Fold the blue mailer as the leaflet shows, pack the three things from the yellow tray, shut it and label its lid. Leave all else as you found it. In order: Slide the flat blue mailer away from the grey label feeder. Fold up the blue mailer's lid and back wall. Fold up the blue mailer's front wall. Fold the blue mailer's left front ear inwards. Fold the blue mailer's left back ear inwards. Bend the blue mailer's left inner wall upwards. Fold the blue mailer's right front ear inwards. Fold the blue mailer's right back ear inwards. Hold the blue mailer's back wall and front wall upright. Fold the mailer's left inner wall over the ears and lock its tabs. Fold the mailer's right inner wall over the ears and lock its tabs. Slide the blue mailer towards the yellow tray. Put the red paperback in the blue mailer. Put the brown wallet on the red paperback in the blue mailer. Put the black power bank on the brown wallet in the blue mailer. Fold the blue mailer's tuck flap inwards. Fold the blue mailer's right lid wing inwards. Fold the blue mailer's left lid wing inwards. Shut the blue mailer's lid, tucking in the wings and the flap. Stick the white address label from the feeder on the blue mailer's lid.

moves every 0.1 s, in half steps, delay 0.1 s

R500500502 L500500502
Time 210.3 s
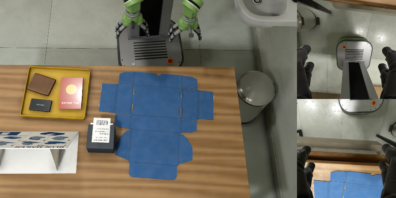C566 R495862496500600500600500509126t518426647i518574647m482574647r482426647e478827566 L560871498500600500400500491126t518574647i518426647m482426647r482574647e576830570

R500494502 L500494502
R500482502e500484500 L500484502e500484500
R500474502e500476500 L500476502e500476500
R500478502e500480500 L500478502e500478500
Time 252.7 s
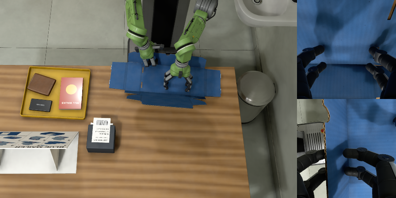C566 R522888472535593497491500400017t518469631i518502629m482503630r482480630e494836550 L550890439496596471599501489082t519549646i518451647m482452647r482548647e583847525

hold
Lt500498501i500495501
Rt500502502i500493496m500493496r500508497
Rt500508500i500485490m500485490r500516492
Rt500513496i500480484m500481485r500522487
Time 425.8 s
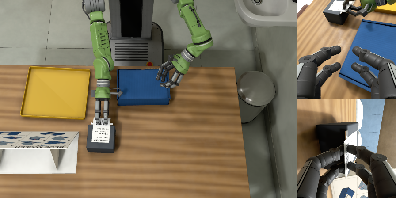C566 R462876388498534406499406466000t518494646i518507646m482507646r482495646e451838522 L530851425439566456460522589020t518518647i518482647m482481646r482518647e551822527

R501442524
R501426535i500490496m500491496r500513494
R500426539i500491496
R514434556
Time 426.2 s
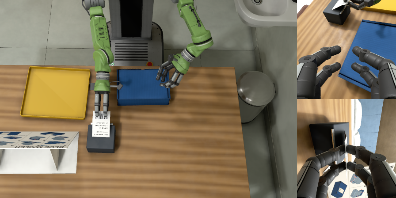C566 R462864394498535406499406465000t518494646i518506646m482506646r482494646e450838527 L530851425439566456460522589020t518518647i518482647m482481646r482518647e551822527

R535446583500498500500
R553464601
R563480610502498500500
R566490611502496500500 L481510488
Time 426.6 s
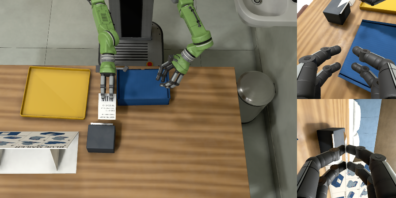C566 R471855412499535407500406465000t518494646i518506646m482506646r482495646e450840542 L530851425439566456460522589020t518518647i518482647m482481646r482518647e551822527

R568494611502496500500 L455530458
R572500604502496500500 L452532457
R578506594502496500500 L475514477
R592512571
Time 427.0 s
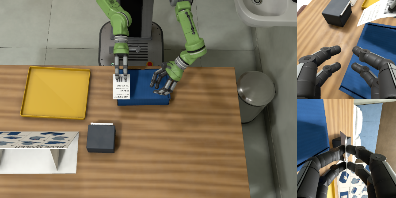C566 R484854432501537407501407463000t518494646i518506646m482506646r482495646e447842558 L523855419439566457461522589020t518518647i518482647m482481646r482518647e549822521

R610518541
R591516516
R544508505
hold
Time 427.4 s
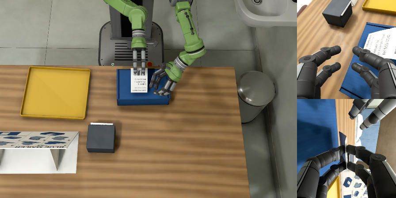C566 R505858442502537407501407463000t518494646i518506646m482506646r482495646e451843557 L523856418439566456460522589020t518518647i518482647m482481646r482518647e549822521

R498498502
hold
hold
hold
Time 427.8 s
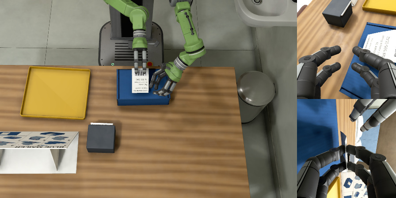C566 R505858442502538407501407463000t518494646i518506646m482506646r482495646e451843556 L522856418439566456460522589020t518518647i518482647m482481646r482518647e549822521

hold
R498498502
hold
hold
R498502502
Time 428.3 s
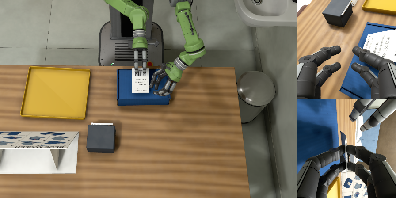C566 R505858442502538407501407462000t518494646i518506646m482506646r482495646e451843556 L523856418439566456460522589020t518518647i518482647m482481646r482518647e549822521

R495520503504500499500
R490538502508500500500 L495502503
R493540504518500500500 L473512506
R495532507529500500500 L449524508
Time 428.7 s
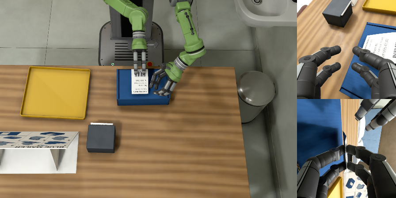C566 R504862442502540409501408460000t518494646i518506646m482506646r482495646e451843557 L522856418439566456460522589020t518518647i518482647m482481646r482518647e549822521

R498522509533500501500 L436530509
R500518508531500502500 L439532510
R499508506520500500500 L444536514
L450540514
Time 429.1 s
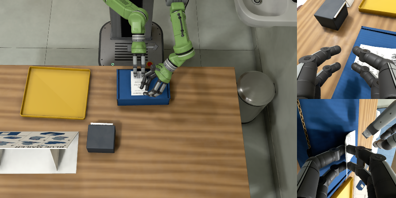C566 R504869444502559419502419441000t518494646i518506646m482506646r482495646e453840553 L510862419439567456460522589020t518518647i518482647m482481646r482518647e544825524

L469544510
L489542506
R500500502r500514493 L501528504
Lr500503502
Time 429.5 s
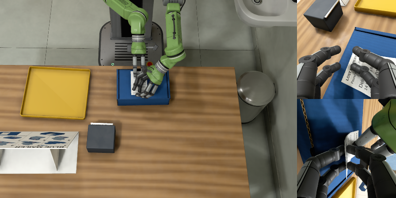C566 R503869444502562421502421438000t518494646i518506646m482506646r482495647e454840552 L503869421439566456460523589020t518518647i518482647m482481646r482516645e542828526

Lr500505503
Lr500507503
Lr500508504
Lr500508504
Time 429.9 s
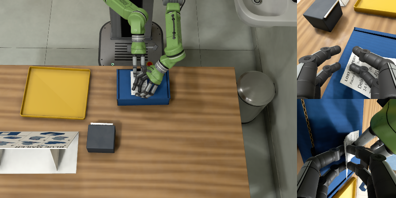C566 R503869444502562421502421438000t518494646i518506646m482507646r482495646e454840552 L503870421439565456460523589020t518518647i518482647m482481646r482514644e542828525

Rt500504498i500494497m500493497r500510495 Lr500509504
Rt500501499i500498499m500497499r500504498 Lr500510505
Rt500499500i500501500m500501500r500499500
Rt500499500i500501500m500501500r500499500 Lr500511505
Rt500498500i500502500m500502500r500498500 L503524504r500512505
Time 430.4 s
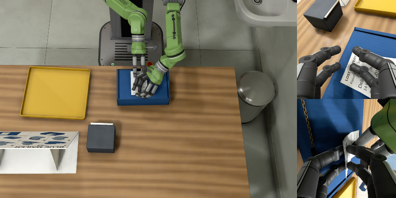C566 R503869444502562421502421438000t518493646i518507646m482508646r482494647e454840552 L503870421439565456460523589020t518518647i518482647m482481646r482515645e542828525

Rt500498500i500503500m500503500r500498500 Lr500513505
Rt500494500i500506500m500506500r500492499 Lr500513506
Rt500491500i500508500m500507500r500489499 Lr500514506
Rt500491500r500490499 Lr500515506
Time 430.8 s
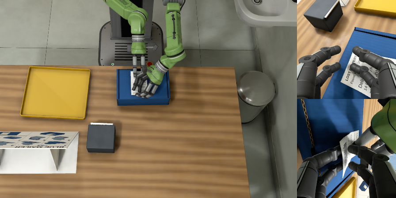C566 R503869444502562421502421438005t518489646i518510646m482511646r482490647e454840552 L503870421439566455460523589020t518518647i518482647m482481646r482515645e542828525

Rt500493500
Rr500497498 Lr500515505
Rt500502499i500497499m500496499r500504498 Lr500516505
Rt500508498i500491497m500491497r500511497
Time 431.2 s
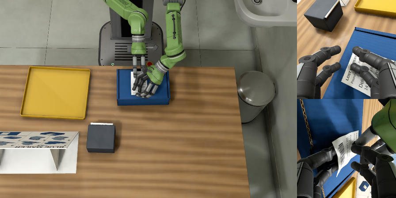C566 R503869444502562421502421439020t518480646i518516646m482516646r482480647e454840552 L504869421439566456460523589020t518518647i518482647m482481646r482516646e542828525

Rt500509498i500489496m500489496r500514496 Lr500517505
R501498504r500510497
R501498514i500496499m500496499r500506498 Lr500518505
R500496529i500500501m500500501r500502500
